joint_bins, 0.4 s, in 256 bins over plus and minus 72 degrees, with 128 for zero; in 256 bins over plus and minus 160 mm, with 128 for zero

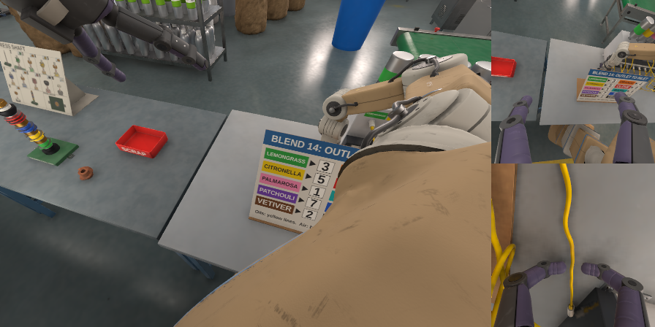R joints 21 80 -59 86 -59 -16 133, 174 -608 5, -14 -16 -98, 76 -65 0, 20, tips 0 -18 130, 0 19 130. L joints 140 -10 -108 71 -30 43 -116, 366 -166 501, 11 -57 -82, -82 -51 25, 126, tips 0 75 146, 0 -74 147. Torso joints 605. Base. Head -45 52. Camera 69 -58 647, 43 -43 -79, -71 -71 0

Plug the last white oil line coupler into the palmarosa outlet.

127 126 128 126 129 128 127 36 128 128 128 128 127 128 128 128 128 128 128 128 128 255 128 128 128 128 128 128 128 128 128 128 128 128
